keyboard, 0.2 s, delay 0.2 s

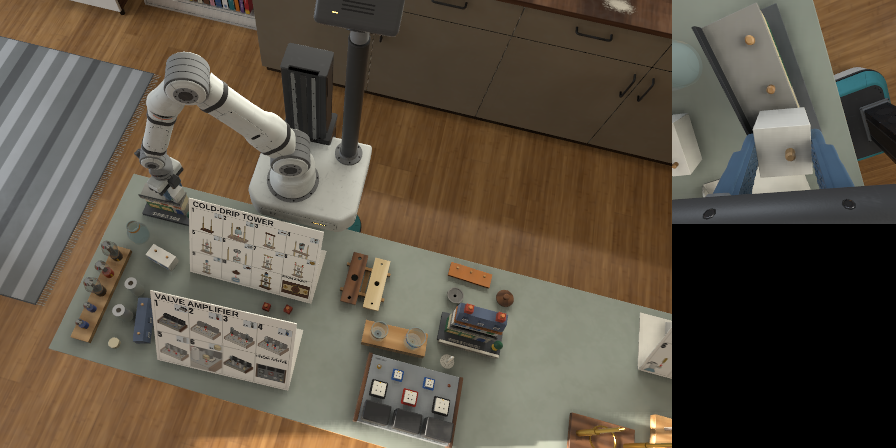R -487 1560 794, 0 100 0, 51 0 86, 43. Base. Camera 2474, 2 92 40, 100 -3 0

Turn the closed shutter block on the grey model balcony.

> d1 f1 q4 x10
